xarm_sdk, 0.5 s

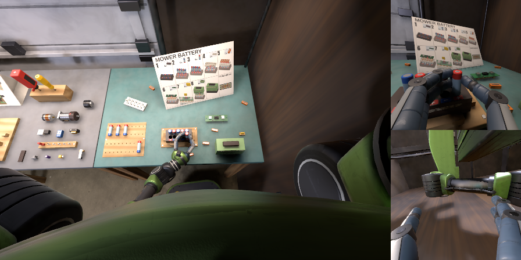R -2 -227 1275, -13 -2 99, -99 3 -13, 126, tips 0 -75 146, 12 74 147, -12 74 147. L 399 3 937, 94 -34 1, -34 -94 -5, 13, tips 0 17 144, 12 -13 146, -12 -12 147. Base. Head -7 68. Camera 85 -7 1794, 37 -4 -93, -12 -99 0
right.set_servo_cartesian([-1.8, -226.9, 1275.1, -7.6, -1.3, 88.7])
right.set_gripper_position(850)
right.move_thumb(0.0, -74.9, 145.6)
right.move_index(11.5, 73.7, 146.7)
right.move_middle(-11.5, 73.7, 146.7)
left.set_servo_cartesian([399.1, 3.1, 936.6, -73.2, -87.0, -126.6])
left.set_gripper_position(85)
left.move_thumb(0.0, 17.2, 144.4)
left.move_index(11.5, -13.2, 145.8)
left.move_middle(-11.5, -11.9, 146.8)
base.move(0.0, 0.0, 0.0)
head.move(-6.9, 68.2)

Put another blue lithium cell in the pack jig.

right.set_servo_cartesian([-1.7, -227.0, 1275.1, -7.5, -1.3, 88.7])
right.move_thumb(0.0, -74.8, 145.6)
right.move_index(11.5, 73.6, 146.8)
right.move_middle(-11.5, 73.6, 146.8)
left.set_servo_cartesian([399.6, 3.0, 929.8, -73.5, -87.1, -126.3])
left.set_gripper_position(0)
left.move_thumb(0.0, 9.2, 141.4)
left.move_index(11.5, -5.3, 143.1)
left.move_middle(-11.5, -2.9, 142.8)
base.move(0.0, 0.1, 0.0)
head.move(-7.0, 68.2)
